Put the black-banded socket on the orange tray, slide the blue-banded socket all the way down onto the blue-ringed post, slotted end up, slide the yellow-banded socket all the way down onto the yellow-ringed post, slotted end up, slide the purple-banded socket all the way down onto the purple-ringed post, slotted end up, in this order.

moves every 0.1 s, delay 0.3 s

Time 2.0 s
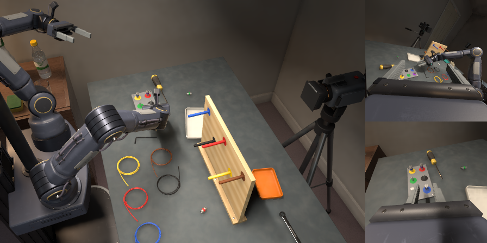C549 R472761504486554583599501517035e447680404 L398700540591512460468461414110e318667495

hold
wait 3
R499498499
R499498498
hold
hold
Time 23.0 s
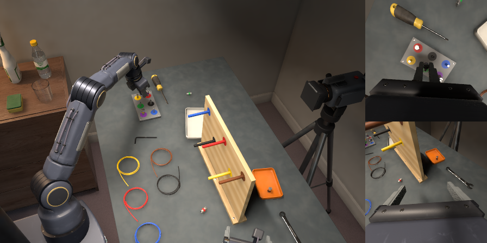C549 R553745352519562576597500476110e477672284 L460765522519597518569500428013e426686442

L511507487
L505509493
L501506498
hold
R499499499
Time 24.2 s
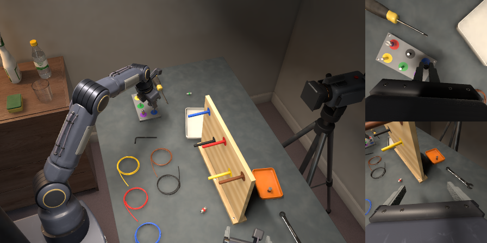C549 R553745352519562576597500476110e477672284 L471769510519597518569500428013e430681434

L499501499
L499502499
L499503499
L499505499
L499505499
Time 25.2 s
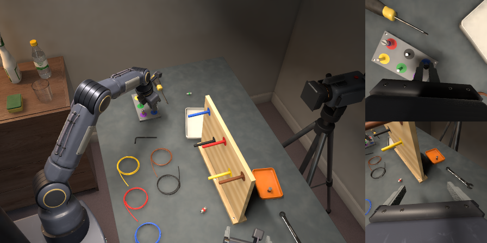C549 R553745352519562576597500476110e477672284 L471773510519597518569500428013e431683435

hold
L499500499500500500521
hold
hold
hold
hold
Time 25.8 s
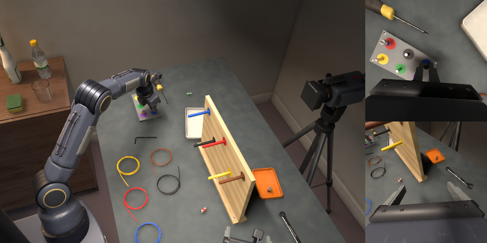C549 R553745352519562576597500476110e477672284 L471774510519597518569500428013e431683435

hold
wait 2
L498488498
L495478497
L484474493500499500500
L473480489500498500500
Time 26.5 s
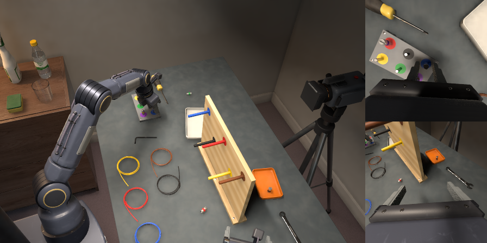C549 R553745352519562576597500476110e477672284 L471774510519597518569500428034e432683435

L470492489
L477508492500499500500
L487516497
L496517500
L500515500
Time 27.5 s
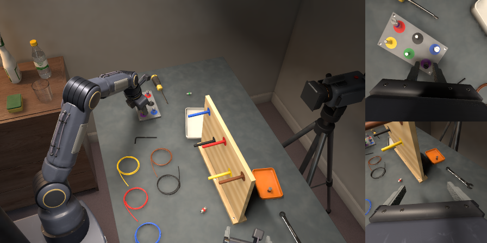C549 R553745352519562576597500476110e477672284 L459774506518597518571500430034e424677432

hold
hold
hold
hold
hold
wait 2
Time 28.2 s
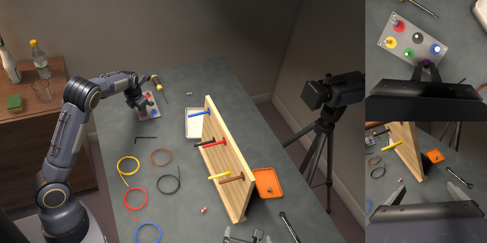C549 R553745352519562576597500476110e477672284 L459774506518597518571500430014e425677432

L500496500
L500493500
L500490500
L499488500
L499486500
L499485501
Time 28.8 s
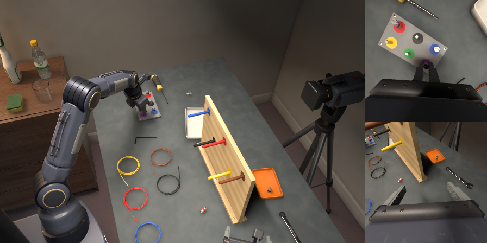C549 R553745352519562576597500476110e477672284 L459773506518597518571500430013e424677432

L497486507
L494488515
L489493528
L486497538
L485500542
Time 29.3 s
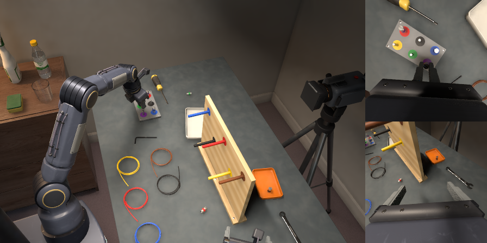C549 R553745352519562576597500476110e477672284 L458766509518597518571500430013e423676431

L485500540
L487502533
L490504525
L495506514
L497507506
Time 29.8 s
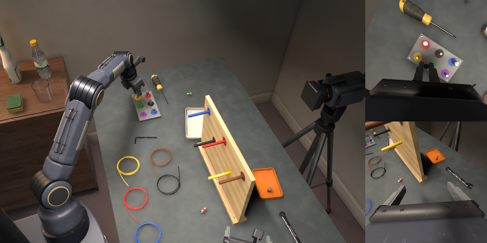C549 R553745352519562576597500476110e477672284 L451765528518597518571500430013e424686443

L499505501
hold
hold
hold
L499499499
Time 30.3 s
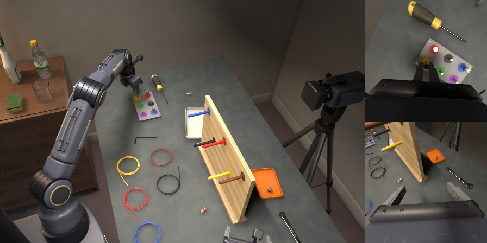C549 R553745352519562576597500476110e477672284 L450769534518597518571500430013e424692449

L499501499
L499502499
L499502499
L499501499
L500501498
L500502498
L500503499
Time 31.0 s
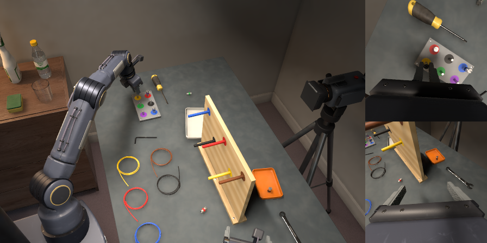C549 R553745352519562576597500476110e477672284 L449770534518597518571500430013e424692449

L499504499
L499504499
L499505499
L499505499
L499504499
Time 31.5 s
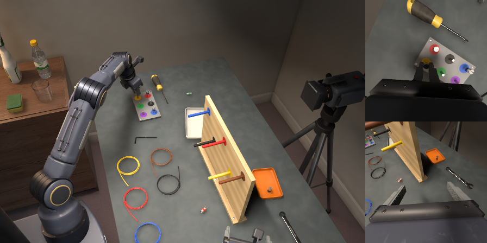C549 R553745352519562576597500476110e477672284 L449772534518597518571500430013e425693449

L500503499
hold
hold
L499500499500500500521
hold
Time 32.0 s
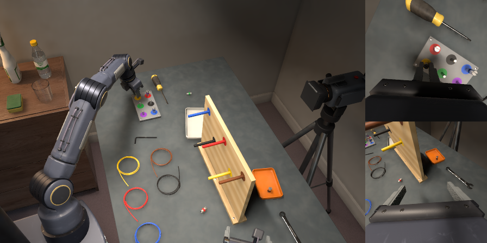C549 R553745352519562576597500476110e477672284 L450774534518597518571500430013e425694450

hold
hold
hold
L500498499
hold
hold
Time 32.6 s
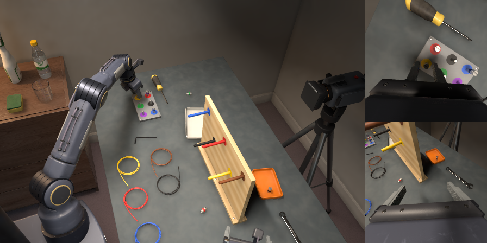C549 R553745352519562576597500476110e477672284 L449775534518597518571500430034e425694450

hold
L498488498501499500500
L500478498500498500500
L512473501500494500500
L524479507500491500500
L529494509500491500500
L523509508500493500500
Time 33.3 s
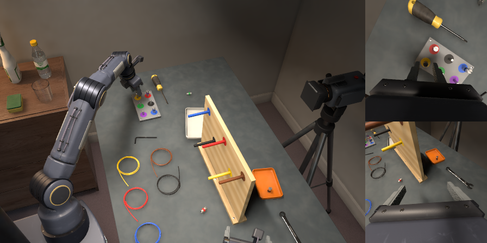C549 R553745352519562576597500476110e477672284 L450769534518597519573500431034e425692448

L513516505
L504516503
L501514501
L501511500
L501506499500499500500
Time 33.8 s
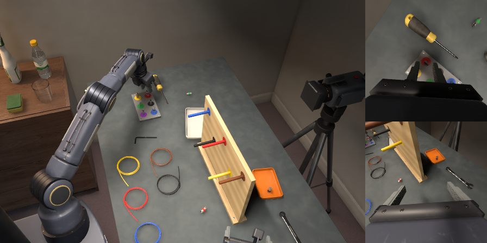C549 R553745352519562576597500476110e477672284 L461770537515597520580500440034e431700451

L500502499
L499499499
hold
L499498499501500500466
hold
hold
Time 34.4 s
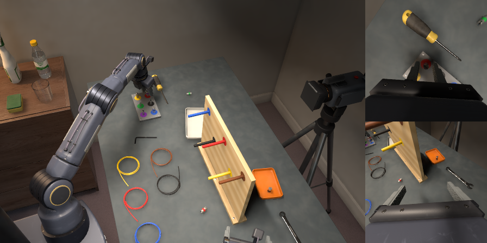C549 R553745352519562576597500476110e477672284 L462774538515597520581500441034e432702452

hold
hold
hold
hold
hold
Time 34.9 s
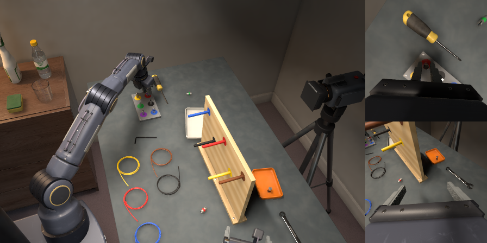C549 R553745352519562576597500476110e477672284 L462774538515597521581500441014e432701451

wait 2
L499496499
L500493499
L500490499
L499488499
L499485499
L499484498
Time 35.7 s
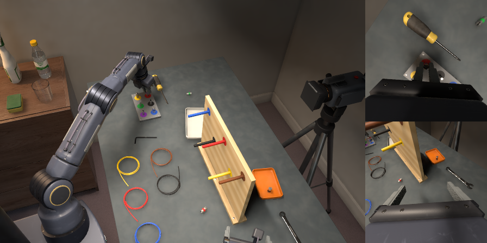C549 R553745352519562576597500476110e477672284 L462773538515597521581500441013e432701451

L499486491
L498488481
L496492466
L495495453
L495498449
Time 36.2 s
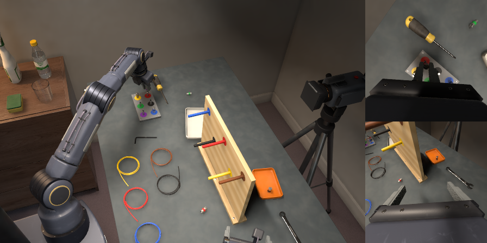C549 R553745352519562576597500476110e477672284 L461766536515597521581500441013e431698449

L496500452499500500500
L496502460
L496504469
L497507481
L498508491
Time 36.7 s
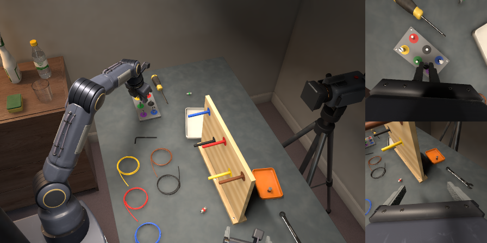C549 R553745352519562576597500476110e477672284 L460765513516596521581500441013e428680433

L499506497
hold
hold
hold
hold
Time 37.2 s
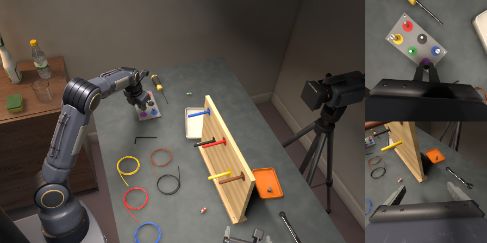C549 R553745352519562576597500476110e477672284 L459768506515597521581500441013e426676428

L500501500
L500503500
hold
L499502499
L499502499
L499503499
L500503499
L499504499
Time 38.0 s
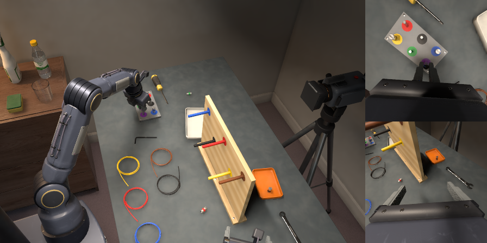C549 R553745352519562576597500476110e477672284 L459770506515597521581500441013e426676429

L499504499
L499504499
L499505499
L499504499
L499503499
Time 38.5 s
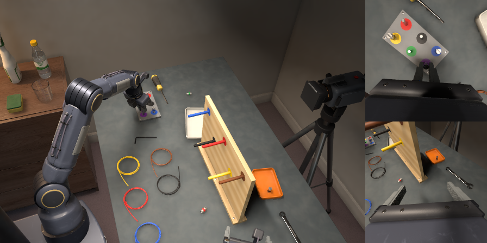C549 R553745352519562576597500476110e477672284 L459772506515597521581500441013e427677430

L499502499
hold
hold
L499500499500500500521
hold
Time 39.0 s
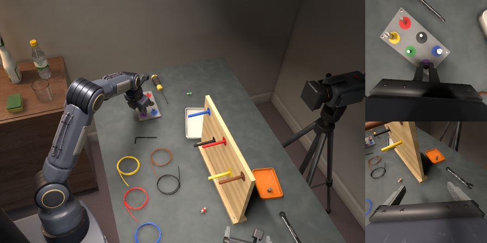C549 R553745352519562576597500476110e477672284 L459774506515597521581500441013e427678430

hold
hold
hold
hold
hold
hold
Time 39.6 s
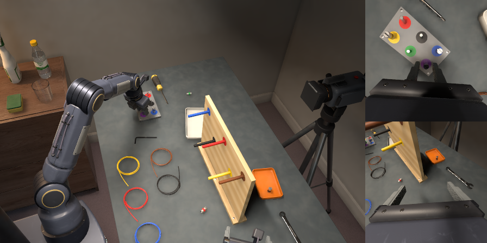C549 R553745352519562576597500476110e477672284 L459774506515597521581500441034e427678430

L498487499500500500540
L497475497501501499540
L497463495505503496540
L496460492510506492540
L494462491512507490540
L494466490511507490540
L494471491509505492532
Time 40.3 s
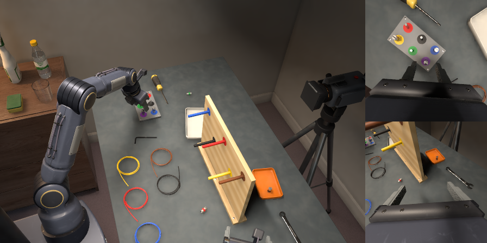C549 R553745352519562576597500476110e477672284 L458763505520595525579500439057e423673426

L495475492508504494500
L496483494505503496500
L497488495503502497500
hold
hold
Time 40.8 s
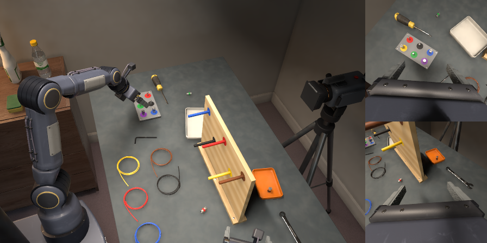C549 R553745352519562576597500476110e477672284 L455748501536585538572500431110e401664417

hold
hold
hold
hold
hold
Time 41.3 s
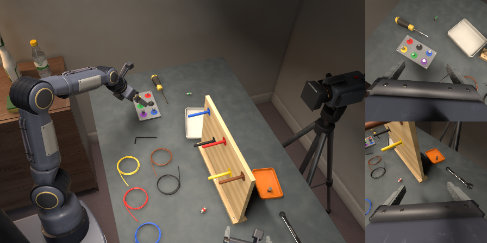C549 R553745352519562576597500476110e477672284 L455746500538584539572500430110e396663416

hold
hold
hold
hold
hold
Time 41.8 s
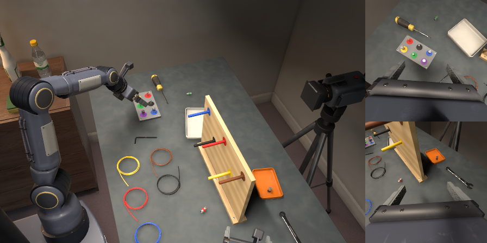C549 R553745352519562576597500476110e477672284 L455746500538584539572500430110e396663416

hold
hold
hold
hold
hold
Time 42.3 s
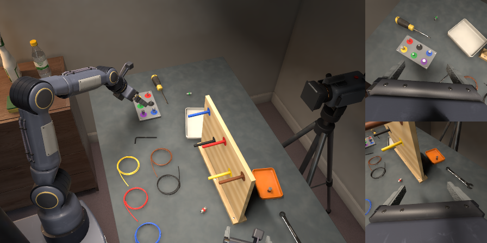C549 R553745352519562576597500476110e477672284 L455746500538584539572500430110e396663416

done
